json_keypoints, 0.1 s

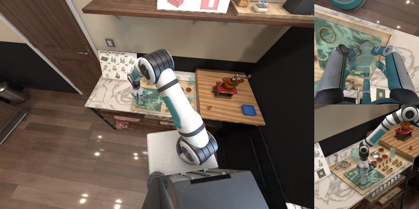R 568 274 987, 0 -1 -100, 81 59 -1, 49, tips 0 -33 146, 30 -10 146, 19 26 146, -19 26 146, -31 -11 146. Base. Camera 10 181 1791, 50 -7 -86, -13 -99 0
{"arm": {"points": [568.7, 274.4, 1107.1, 540.6, 253.3, 987.3, 596.2, 294.2, 986.9], "thumb": [0.0, -32.5, 146.1], "index": [30.4, -10.5, 146.1], "middle": [19.5, 25.8, 146.1], "ring": [-19.3, 26.3, 146.4], "little": [-30.7, -10.6, 146.0]}, "base": [0.0, 0.0, 0.000]}

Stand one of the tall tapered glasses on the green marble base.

{"arm": {"points": [568.6, 274.5, 1096.9, 546.4, 257.9, 977.1, 590.1, 289.9, 976.8], "thumb": [0.0, -23.5, 142.6], "index": [17.1, -5.4, 140.7], "middle": [11.2, 13.0, 140.1], "ring": [-11.0, 14.4, 141.3], "little": [-15.8, -6.3, 140.0]}, "base": [0.0, -0.1, 0.000]}
